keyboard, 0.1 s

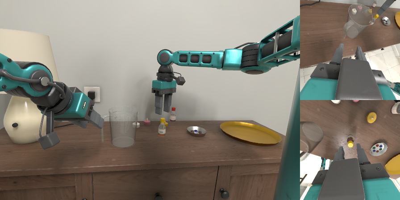R 62 195 661, 0 100 0, 71 0 70, 41. L -155 175 441, 27 64 72, 96 -13 -25, 41. Camera 309, 1 23 97, 100 -5 0

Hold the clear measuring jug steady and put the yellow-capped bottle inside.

L> a5 f5 w4 i1 q1
